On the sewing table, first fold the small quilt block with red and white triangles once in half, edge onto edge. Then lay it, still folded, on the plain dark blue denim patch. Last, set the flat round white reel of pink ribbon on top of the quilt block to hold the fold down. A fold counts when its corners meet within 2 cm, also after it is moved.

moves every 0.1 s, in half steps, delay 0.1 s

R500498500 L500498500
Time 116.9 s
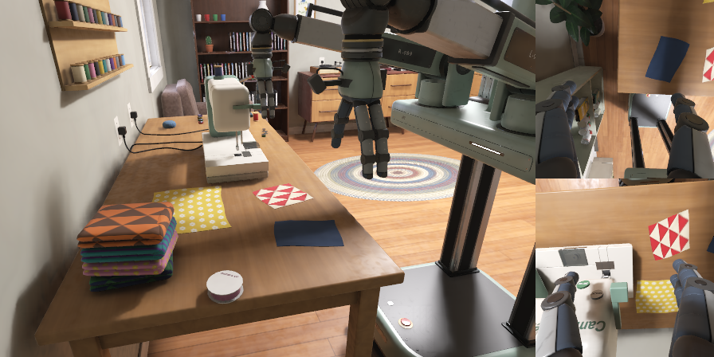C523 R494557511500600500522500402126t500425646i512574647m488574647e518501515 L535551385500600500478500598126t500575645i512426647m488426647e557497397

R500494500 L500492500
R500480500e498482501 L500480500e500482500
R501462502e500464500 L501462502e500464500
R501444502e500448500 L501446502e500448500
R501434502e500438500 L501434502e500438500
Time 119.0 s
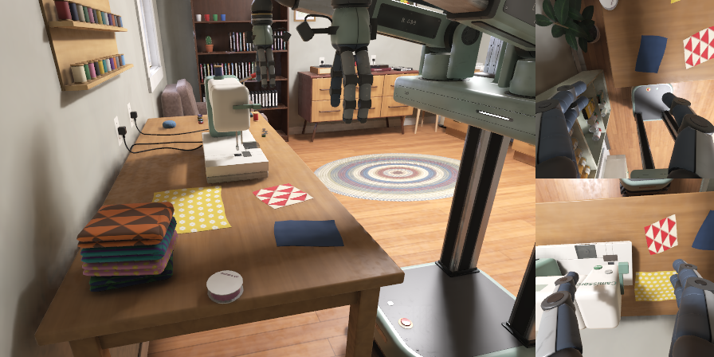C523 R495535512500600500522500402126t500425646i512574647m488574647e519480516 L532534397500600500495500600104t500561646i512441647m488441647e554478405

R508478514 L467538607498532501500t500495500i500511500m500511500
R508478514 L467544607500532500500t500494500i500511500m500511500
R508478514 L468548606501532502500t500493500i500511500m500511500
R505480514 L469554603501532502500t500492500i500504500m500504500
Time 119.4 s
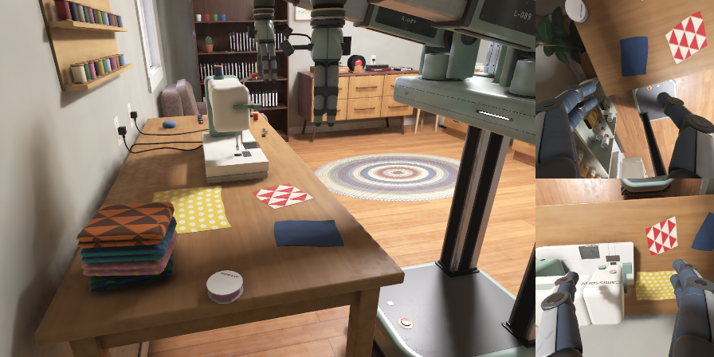C523 R496532515500600500522500402126t500425646i512574647m488574647e520477518 L526541415500600499514501599083t500554646i512454647m488454647e550484420

R506484511 L470558602501532502500t500491500i500505500m500505500
R503486508 L469560600500532500500t500491500i500504500m500504500
L469564597500532500500t500500499i500501500m500501500
R501494502 L471566596500532500500t500496499i500506499m500506499
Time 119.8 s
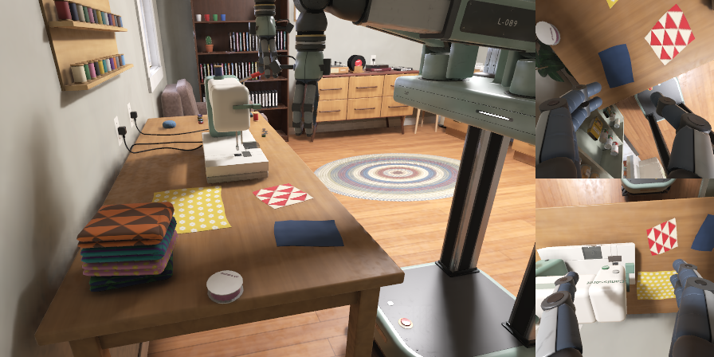C523 R497529516500600500522500402126t500425646i512574647m488574647e521475520 L519552434500600499534501594067t500544646i512460647m488460647e544494438

L471572593501532502500t500496500i500501500m500501500
L471574590501534502500t500495500
L473578586501532502500t500493500i500504500m500504500
L475580585500532500500t500499500i500499500m500499500
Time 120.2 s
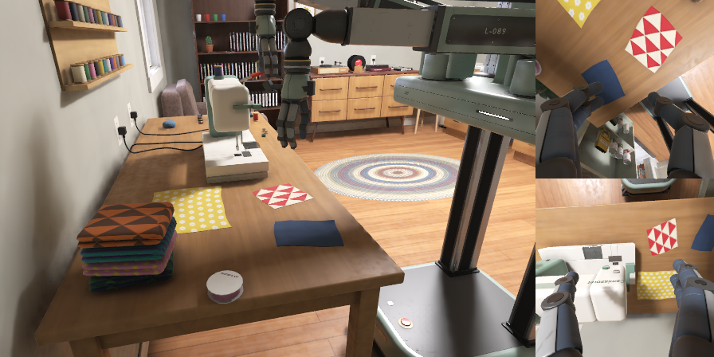C523 R497529517500600500522500402126t500425646i512574647m488574647e521474520 L515563448499600499550501587062t500540646i512462647m488462647e541502448

L475584582500532500500i500499500m500499500
L474586578500532500500
L477588571501532502500
L481588563501532502500
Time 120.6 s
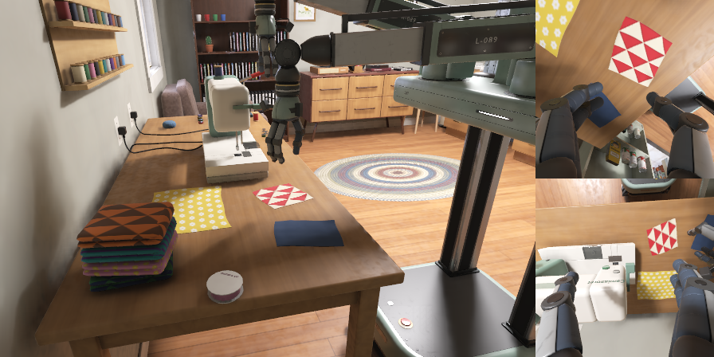C523 R497529517500600500522500402126t500425646i512574647m488574647e521474520 L510578462500600499565501576061t500540646i512462647m488462647e536514459

L485582552501532502500
L488574540500532500500
L492560526498532501500
L495546514498532501500
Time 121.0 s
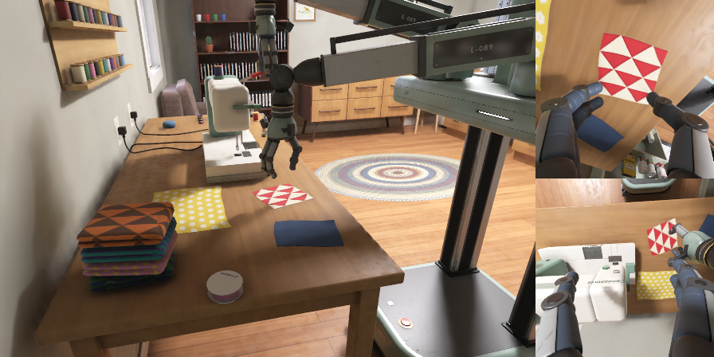C523 R497529517500600500522500402126t500425646i512574647m488574647e521474520 L507592470499600499578501562061t500540646i512462647m488462647e533526467

L499528506501522502500
hold
hold
hold
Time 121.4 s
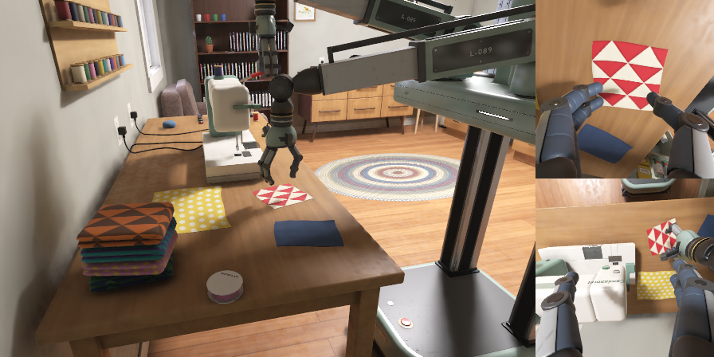C523 R497529517500600500522500402126t500425646i512574647m488574647e521474520 L507597472498600500585502552061t500540646i512462647m488462647e532531469

hold
hold
hold
L502496499
R502496499
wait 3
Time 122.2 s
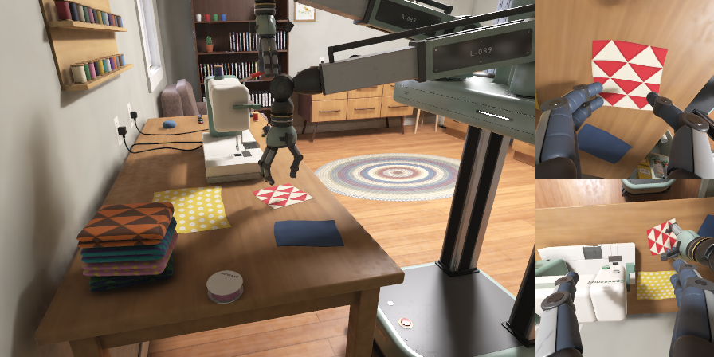C523 R497529517500600500522500402126t500425646i512574647m488574647e521474520 L507597472498600500585502552061t500540646i512462647m488462647e532531469

L500514500t500496500i500504500m500504500
L501530502t500494499i500505499m500505499
L501544502t500496500i500503500m500503500
L501550502t500493499i500506499m500506499
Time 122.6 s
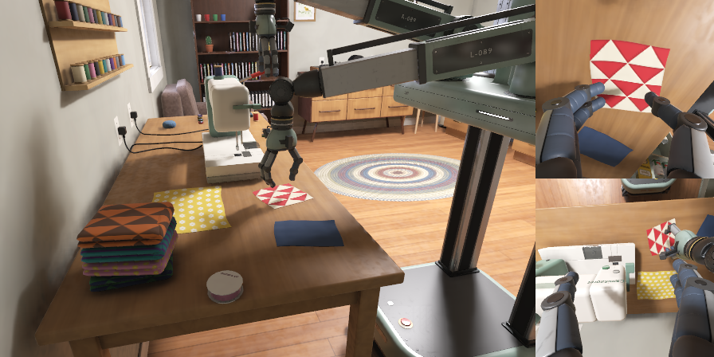C523 R497529516500600500522500402126t500425646i512574647m488574647e521474520 L507600472498600500585502552053t500536645i512465646m488465646e532533469

L500546500t500501500i500500501m500500501
L503542500i500499500m500499500
L502530499
L503522500500502500500i500499500m500499500
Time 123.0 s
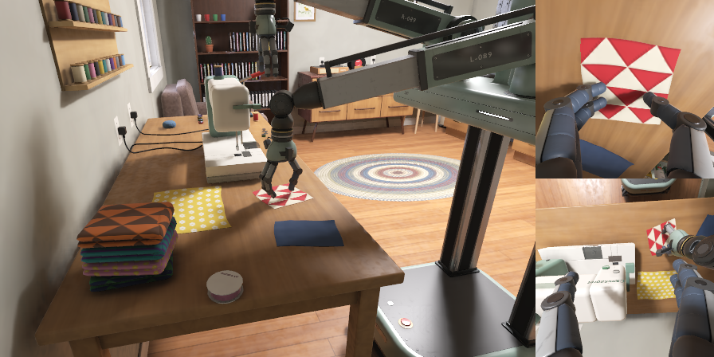C523 R497529516500600500522500402126t500425646i512574647m488574647e521474520 L507608472498600500585502552052t500535645i512466647m488466647e532540469

L505512506500504500500
L512508516500510500500t500500501
L522508528500518500500
L532508541500524500500
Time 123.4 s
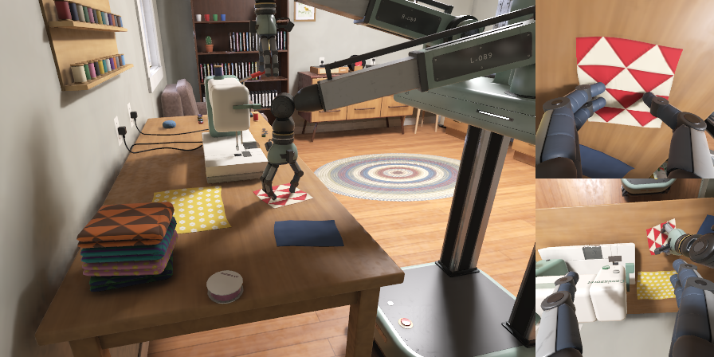C523 R497529516500600500522500402126t500425646i512574647m488574647e521474520 L508609473498600500587502549051t500533645i512465647m488465646e532542469

L542508551500530500500t500504501
L549508556500534500500t500506501
L555508554500534500500
L558508549500530503500t500507501
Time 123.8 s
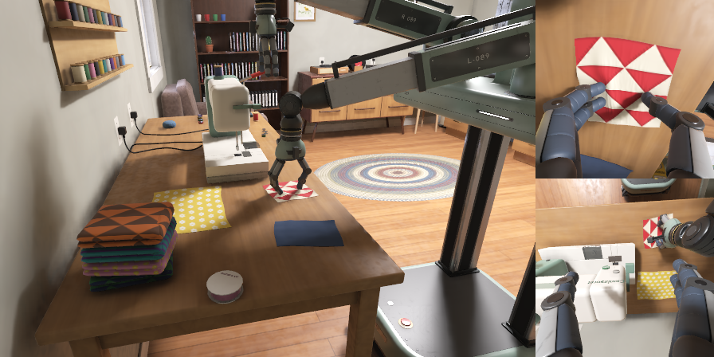C523 R497529516500600500522500402126t500425646i512574647m488574647e521474520 L515609482498600500595502531050t500533645i512465647m488465646e540541477

L561504539497522512500t500507502
L562502531494512525500t500507502
L563498522491504535500t500508502
L558498516491500540500t500509502
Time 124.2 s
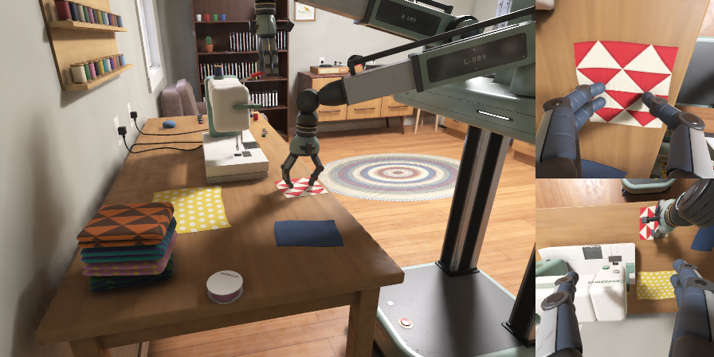C523 R497529517500600500522500402126t500425646i512574647m488574647e521474520 L524608488490599498597510522049t500532645i512466647m488465647e550541481

L550498512491500540500t500511502
L539496508491500537500t500512502
L526490505495500526500t500513502
L515484503498500517500t500514502
